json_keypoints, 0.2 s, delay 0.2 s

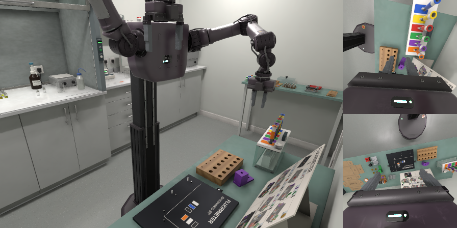R 390 -266 587, 0 0 -100, 0 100 0, 110. L 503 225 313, 1 0 -100, 98 18 1, 33. Base. Camera 904 -712 639, -68 63 -38, 68 74 2
{"right": {"points": [390.1, -266.4, 707.3, 390.1, -331.1, 587.1, 390.1, -201.1, 587.4]}, "left": {"points": [501.9, 224.1, 433.5, 529.1, 229.3, 313.7, 476.9, 219.9, 313.2]}, "base": [0.0, 0.0, 0.000]}

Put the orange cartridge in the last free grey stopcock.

{"right": {"points": [391.6, -266.6, 706.6, 391.3, -331.4, 586.5, 391.3, -201.4, 586.8]}, "left": {"points": [467.3, 223.5, 456.0, 493.2, 228.8, 335.9, 441.0, 219.3, 336.0]}, "base": [0.1, 0.0, 0.000]}
